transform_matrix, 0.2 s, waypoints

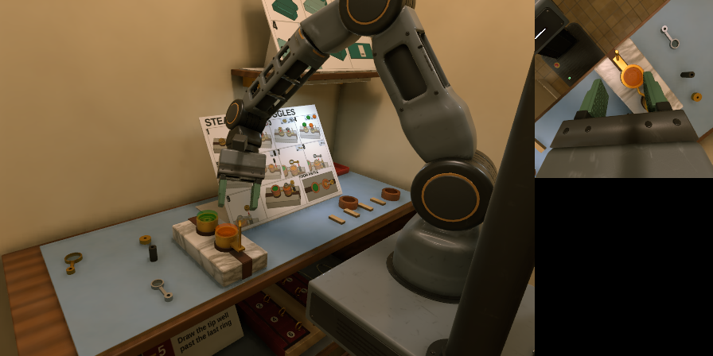R 390 192 991, -42 41 -81, 52 84 15, 56. Base. Camera -129 553 1291, 71 -60 -36, -64 -77 3
matrix: -0.739 0.524 -0.424 0.390 0.358 0.838 0.412 0.192 0.571 0.153 -0.807 0.991; gripper: 0.056
base: 0.000 0.000 0.000

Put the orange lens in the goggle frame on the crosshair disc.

matrix: -0.731 0.391 -0.560 0.387 0.278 0.919 0.279 0.214 0.624 0.048 -0.780 0.992
